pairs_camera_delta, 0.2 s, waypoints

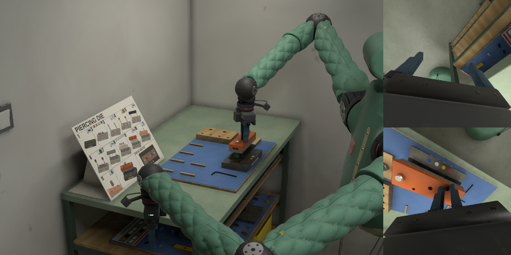R 213 43 2216, 0 94 35, 26 34 -91, 16. L -124 351 1792, 1 94 35, 0 -35 94, 110. Base. Camera 960, 0 -94 -35

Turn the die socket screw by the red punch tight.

R: position x=+0 y=+1 z=+0 rotation rx=+0.3 ry=-26.6 rz=-10.1 | L: position x=+0 y=+0 z=+0 | base forward=+0 left=+0 turn_left=+0.0
